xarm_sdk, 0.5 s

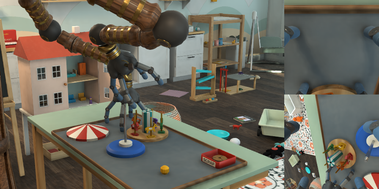R 520 -15 268, 56 -2 -83, -58 70 -42, 180, tips 0 -100 179, 99 0 179, 0 100 179, -99 0 179. L 589 292 25, 0 1 -100, 58 82 1, 180, tips 0 100 179, 100 0 179, 0 -100 179, -99 0 178. Camera -140 -1477 679, 40 88 -26, 91 -42 -1
right.set_servo_cartesian([519.7, -15.0, 267.9, -153.2, 22.2, -129.2])
right.set_gripper_position(784)
right.move_thumb(0.0, -100.2, 178.9)
right.move_index(99.5, 0.0, 179.0)
right.move_middle(0.2, 99.7, 178.9)
right.move_ring(-99.3, 0.1, 179.3)
left.set_servo_cartesian([588.7, 292.4, 25.4, 179.6, -0.6, 144.9])
left.set_gripper_position(783)
left.move_thumb(0.0, 100.0, 178.7)
left.move_index(99.6, 0.2, 178.7)
left.move_middle(-0.3, -99.7, 178.7)
left.move_ring(-99.2, -0.1, 178.4)

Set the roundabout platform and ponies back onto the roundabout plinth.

right.set_servo_cartesian([588.4, -30.1, 244.1, -169.2, 8.1, -127.8])
right.set_gripper_position(785)
right.move_thumb(0.0, -100.0, 179.0)
right.move_index(99.8, 0.0, 178.9)
right.move_middle(0.2, 99.8, 178.9)
right.move_ring(-99.7, 0.1, 179.2)
left.set_servo_cartesian([588.7, 292.4, 24.9, 179.4, -0.8, 144.9])
left.set_gripper_position(784)
left.move_thumb(0.0, 99.8, 178.7)
left.move_index(99.3, 0.2, 179.1)
left.move_middle(0.5, -99.7, 178.7)
left.move_ring(-99.5, 0.0, 179.2)
